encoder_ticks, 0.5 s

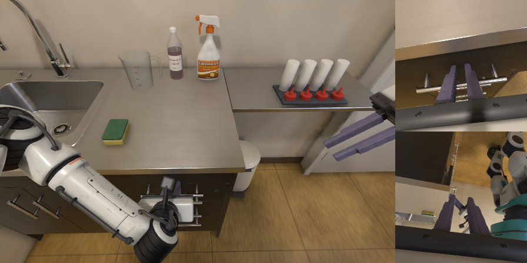R joints 77 76 -76 86 132 -89 -87, 422 -327 1030, -8 70 -71, -99 -10 1, 27. L joints 79 15 -131 120 14 -90 -50, 432 77 829, 75 1 -66, 1 -100 0, 18. Torso joints 400. Base. Head 0 46. Camera 150 0 1371, 70 0 -72, 0 -100 0
2920,2912,1187,3022,3547,1040,1063,27,2950,2218,563,3418,2208,1024,1485,18,400,0,0,2048,2049,2570

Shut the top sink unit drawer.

2920,2911,1187,3021,3547,1039,1063,27,2928,2235,581,3408,2185,1023,1457,18,400,0,0,2048,2049,2569
